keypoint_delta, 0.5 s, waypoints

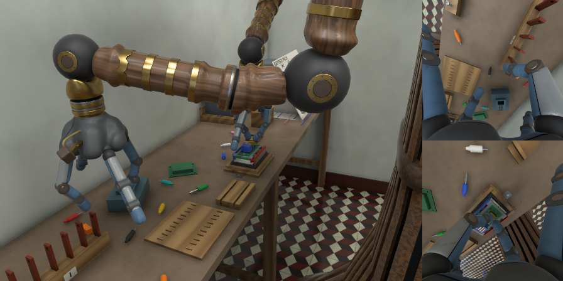R 117 417 1024, 0 100 0, 88 0 -47, 4, tips 0 -11 179, 146 0 158, 0 13 179, -145 0 158. L -240 355 585, 0 100 1, -76 0 -65, 71, tips 0 45 179, 146 0 158, 0 -45 179, -144 0 160. Base. Camera 513, -2 39 92, 100 5 0

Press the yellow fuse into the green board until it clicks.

R500508500504500498496500503t500518492i493500506m500476487r507500505 L500500500496500497503500503t500500500i500500500m500499500r497500497 B500500500
